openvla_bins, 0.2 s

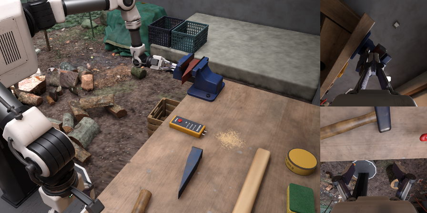R -201 256 622, -1 79 61, -50 53 -69, 96. L 84 -195 1340, 88 24 -41, 24 -97 -5, 0. Camera 1583, 1 -79 -61

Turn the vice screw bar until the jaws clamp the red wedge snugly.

127 128 128 128 128 128 255 119 155 129 140 130 150 0
